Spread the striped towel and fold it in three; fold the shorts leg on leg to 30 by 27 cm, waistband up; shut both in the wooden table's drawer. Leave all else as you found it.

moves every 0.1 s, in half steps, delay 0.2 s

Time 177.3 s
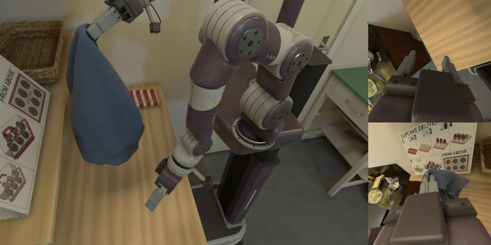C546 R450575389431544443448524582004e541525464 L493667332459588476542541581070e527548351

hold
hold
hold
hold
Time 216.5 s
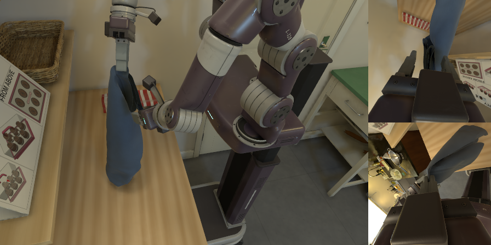C546 R466603394499582443502557582004e523527455 L483628381458561567416500446066e538532357

Re494490498
Re494490496
Re494492498
hold
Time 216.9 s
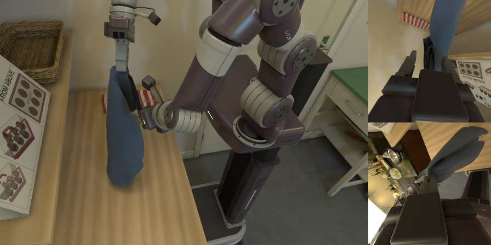C546 R466603394499582443502557582004e523527455 L482628381458561567416500446066e537532357

hold
hold
hold
hold
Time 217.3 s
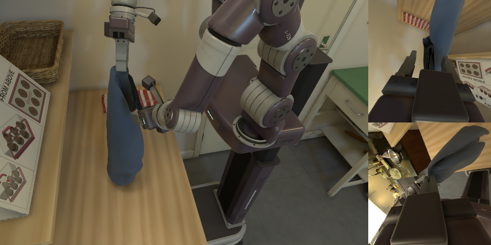C546 R466603394499582443502557582004e523527455 L482628381458561567416500446066e537532357

hold
hold
hold
hold
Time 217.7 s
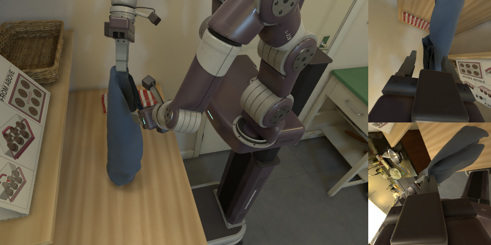C546 R466603394499582443502557582004e523527455 L482628381458561567416500446066e537532357

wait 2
L502498506500500500497
L500500512
L498500518
L498500522498500500496
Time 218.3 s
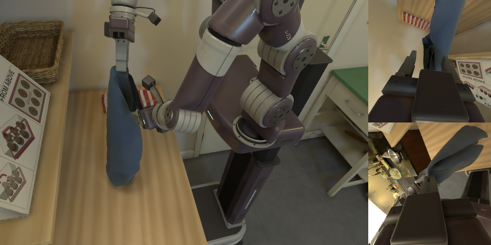C546 R466603394499582443502557582004e523527455 L482628381458561567416500446063e537532357

L496500526
L496500528
L496500528
L494502526
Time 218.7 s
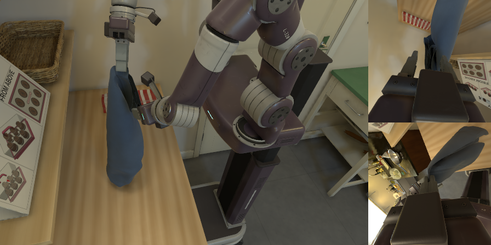C546 R466603394499582443502557582004e523527455 L481628385458562566416500446059e537532360

L492504524
L490508522500500502504
L488510520
L488510516500500500500
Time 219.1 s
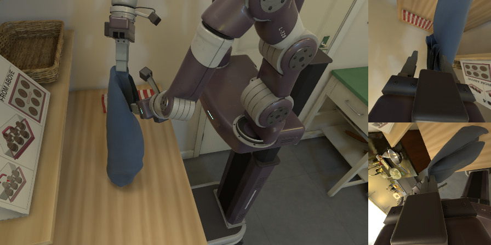C546 R466603394499582443502557582004e523527455 L479629391458562566416500446059e536532362

L492508512
L496506508
L498502504
hold
